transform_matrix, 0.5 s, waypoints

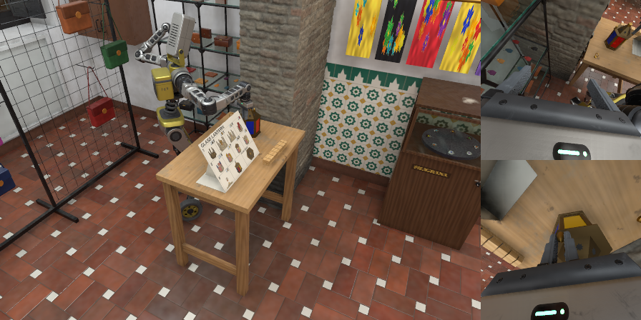R 371 -394 153, 0 0 -100, -25 97 0, 14. L 205 335 406, 66 -41 -63, -58 -81 -9, 110. Base. Camera -317 -2187 1223, 28 76 -59, 94 -35 -1
right matrix: -0.968 -0.250 0.003 0.371 -0.250 0.968 0.002 -0.394 -0.003 0.001 -1.000 0.153; gripper: 0.014
left matrix: 0.476 -0.582 0.660 0.205 -0.424 -0.809 -0.407 0.335 0.771 -0.086 -0.632 0.406; gripper: 0.110
base: 0.000 0.000 0.000

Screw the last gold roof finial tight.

right matrix: -0.726 0.687 0.003 0.371 0.687 0.726 -0.001 -0.394 -0.003 0.001 -1.000 0.153; gripper: 0.000
